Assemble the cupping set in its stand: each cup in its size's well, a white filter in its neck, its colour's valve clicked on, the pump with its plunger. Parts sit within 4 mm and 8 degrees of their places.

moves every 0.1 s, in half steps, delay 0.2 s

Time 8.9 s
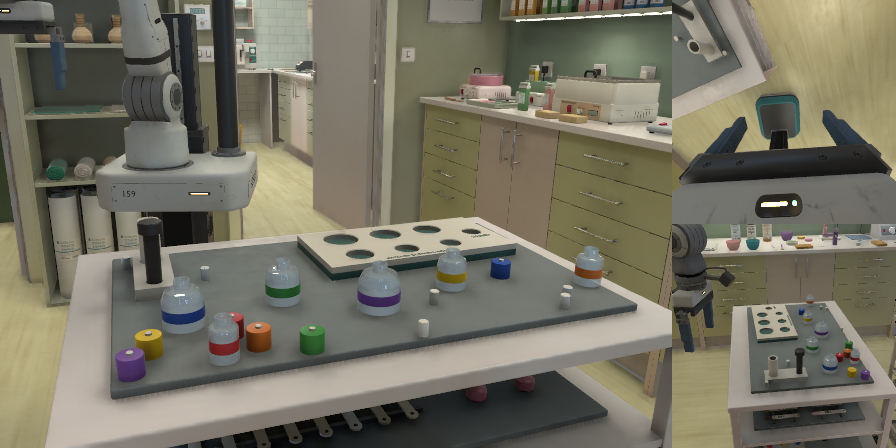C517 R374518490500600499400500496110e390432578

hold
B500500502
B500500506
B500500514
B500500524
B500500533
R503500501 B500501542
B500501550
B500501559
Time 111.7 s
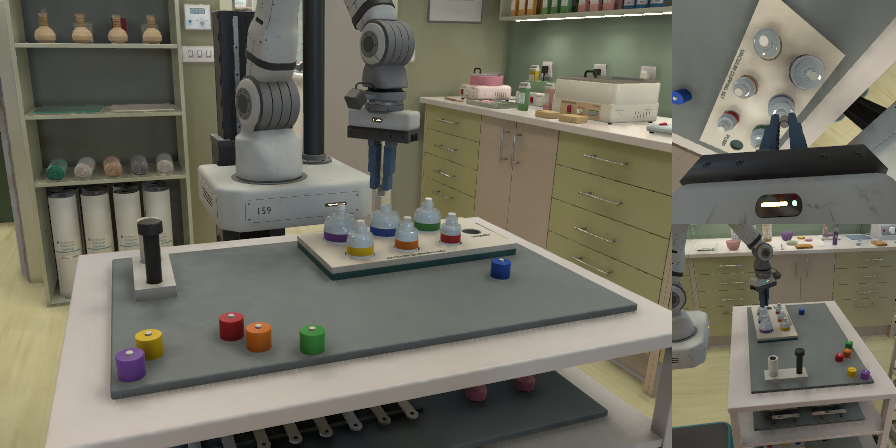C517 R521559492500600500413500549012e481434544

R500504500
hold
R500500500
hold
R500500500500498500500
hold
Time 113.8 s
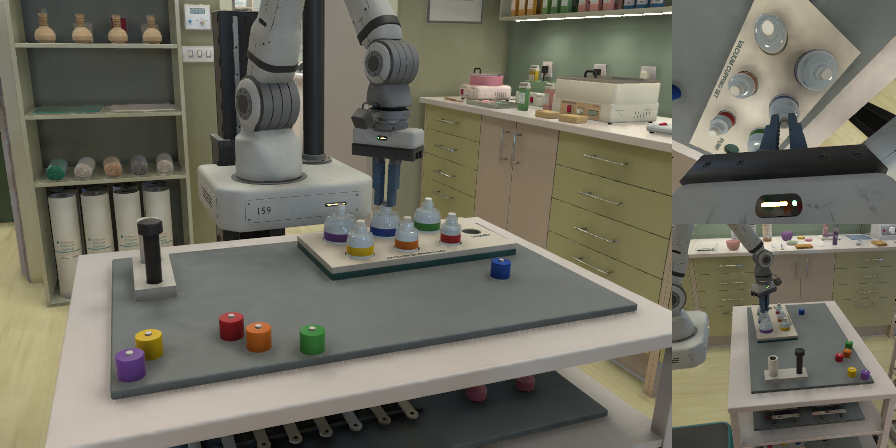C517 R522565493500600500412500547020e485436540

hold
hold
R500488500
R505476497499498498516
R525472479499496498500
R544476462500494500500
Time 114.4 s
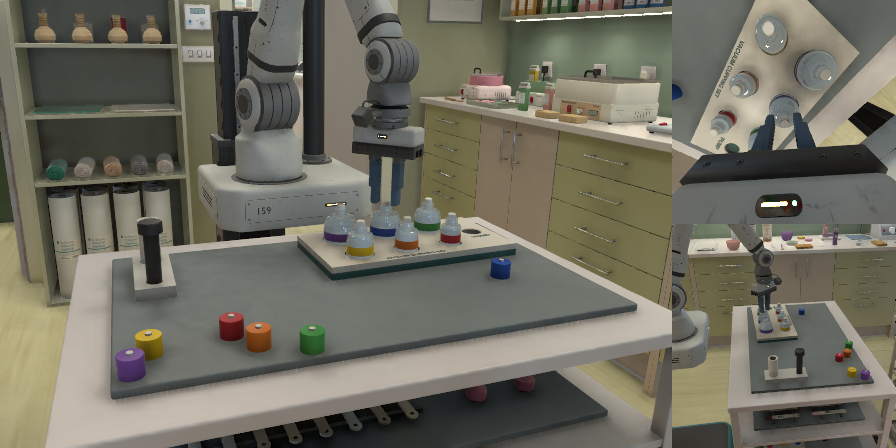C517 R522563492500600500412500547026e484435542

R565490446501494502500
R577504438500492500500
R581514433500492500500
R579520431500492500500
R579526434499494498500
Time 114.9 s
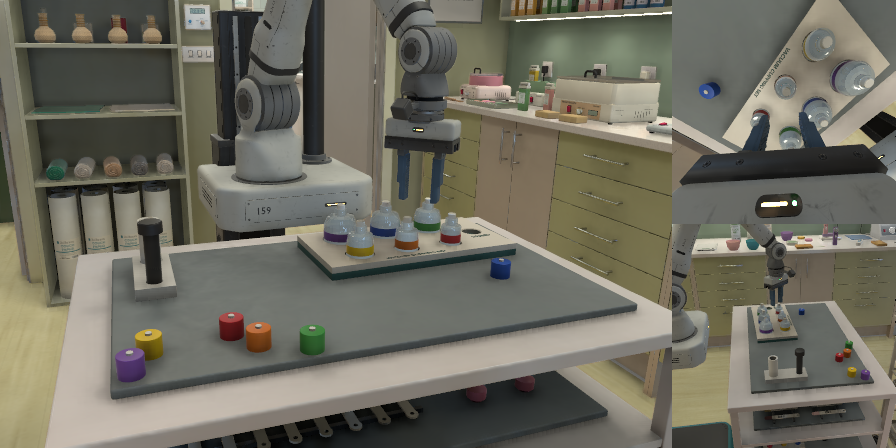C517 R539561479500600500409500541042e494441532

R578530437499494498500
R573538440499492498500
R567546445499492498500
R551550457500492500500
R534546471500494500500
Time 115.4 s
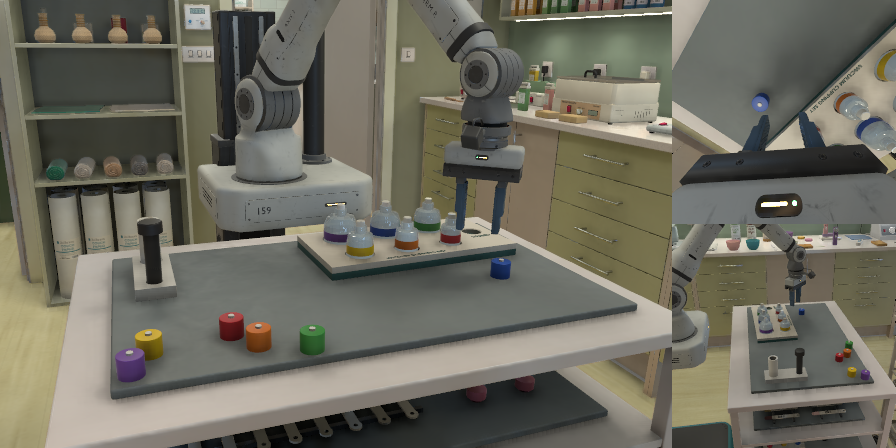C517 R559570462500600500406500535042e509456518

R517536486499494498500
R507526496
R502514499499498498500
R500508500
hold
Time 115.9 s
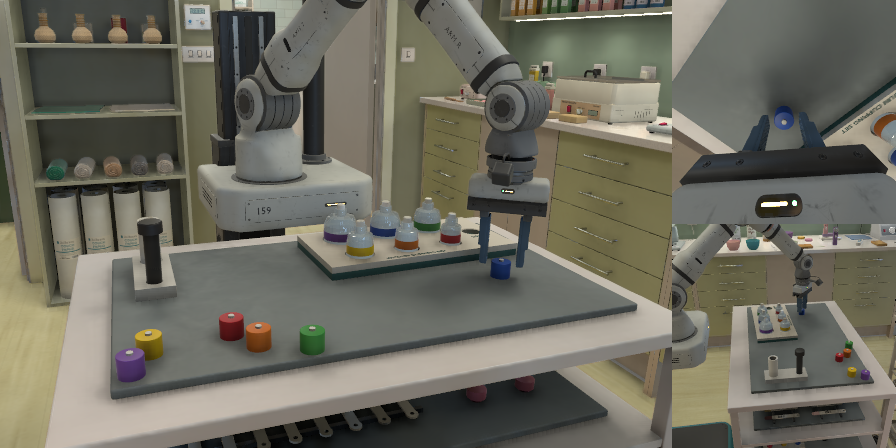C517 R564579458500600500405500531042e514463512

hold
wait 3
R500504500
R500508500
R500510500
R500508500500500500478
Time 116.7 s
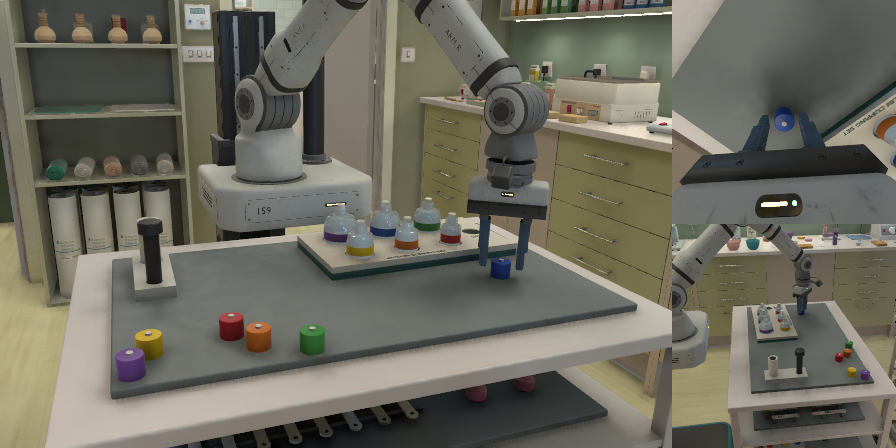C517 R563580458500600500405500531042e514464512

R499506503
R499504503
R500502500
hold
hold
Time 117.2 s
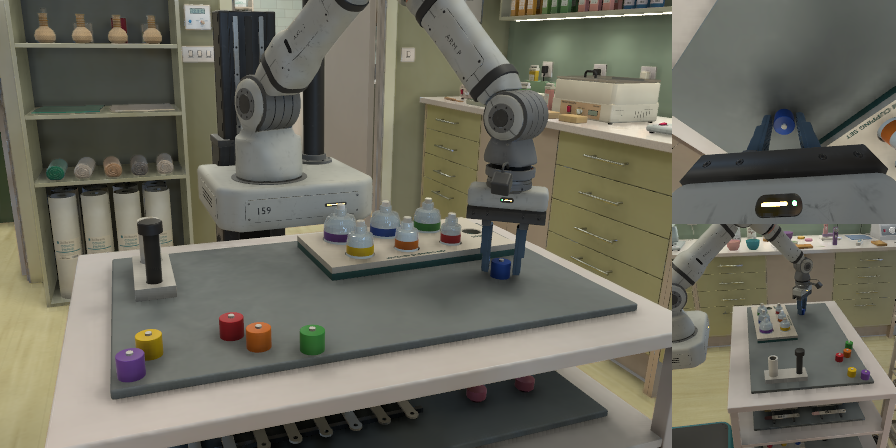C517 R564582458500600500405500531029e515465512

hold
R500500500500500500492
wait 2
R497486502
R493470507
R474452522
R454444540
R435444557
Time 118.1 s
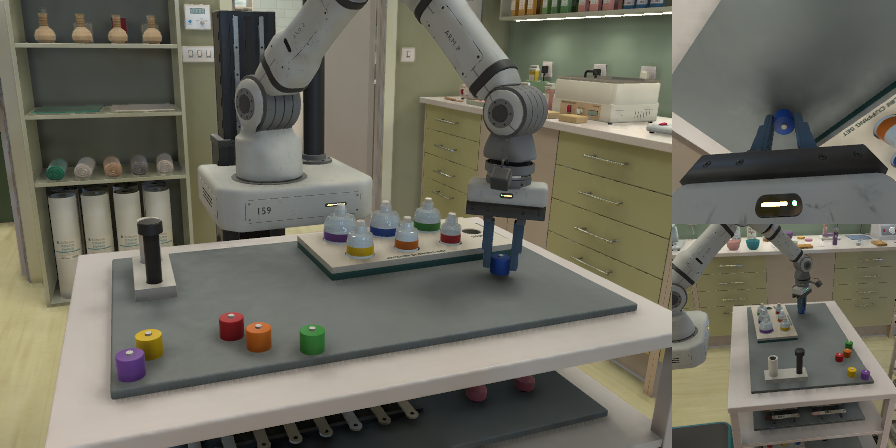C517 R562578459500600500405500531028e512460515

R422452567
R417458571
R417462571
R416464572
R417466571
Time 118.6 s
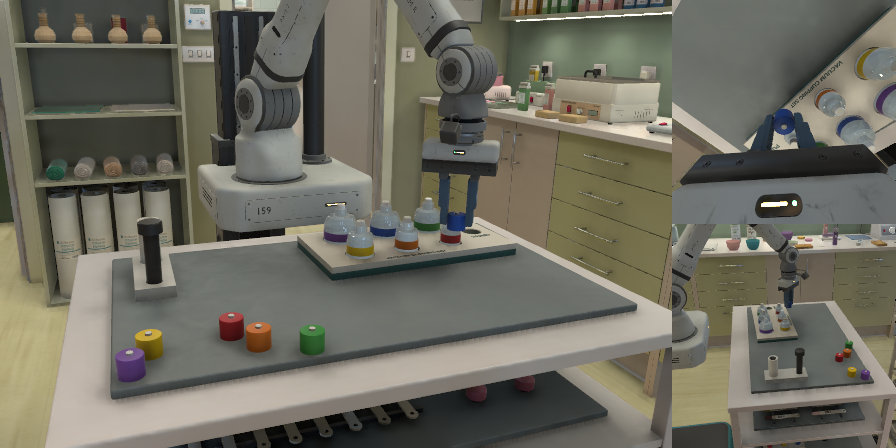C517 R544565475501600500405501531028e496443530

R426474565
R440482554
R457494537
R472504523
R486506512
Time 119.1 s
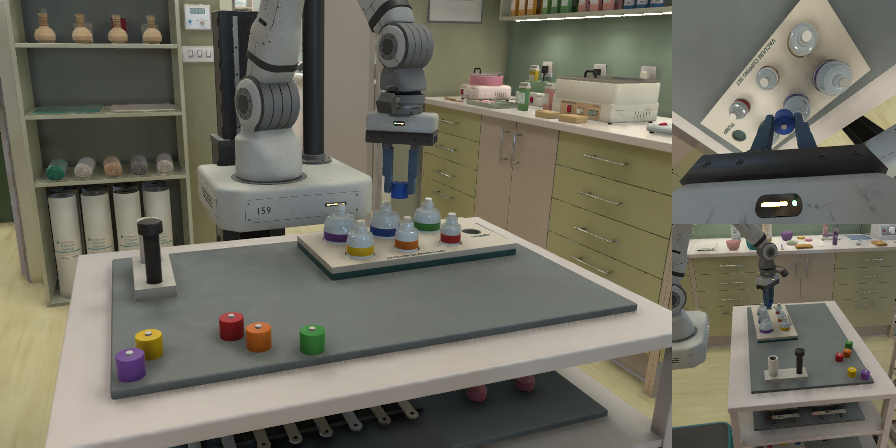C517 R525558491501600500405501531028e482434544

R495506503
hold
hold
hold
hold
